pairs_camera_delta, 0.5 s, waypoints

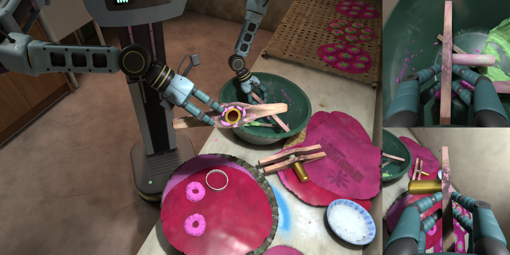R 53 -35 601, 80 52 31, 19 27 -94, 10, tips 18 -12 130, 19 14 130, -19 15 130, -19 -12 130. L 325 -123 1138, 58 72 38, -80 60 6, 15, tips 19 16 130, 19 -15 131, -19 -15 131, -19 16 130. Camera 917, -1 -63 -78

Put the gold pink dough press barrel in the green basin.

R: position x=+0 y=-1 z=-1 rotation rx=+0.0 ry=+0.3 rz=+0.3 grip=-10 thumb thumb_x=+0 thumb_y=+35 thumb_z=-23 index index_x=+0 index_y=-50 index_z=-58 middle middle_x=+0 middle_y=-50 middle_z=-52 ring ring_x=+0 ring_y=+47 ring_z=-43 | L: position x=-23 y=-32 z=-31 rotation rx=-0.1 ry=-0.1 rz=+0.0 grip=+40 thumb thumb_x=+0 thumb_y=+19 thumb_z=+1 index index_x=+0 index_y=-21 index_z=+0 middle middle_x=+0 middle_y=-21 middle_z=+0 ring ring_x=+0 ring_y=+19 ring_z=+0
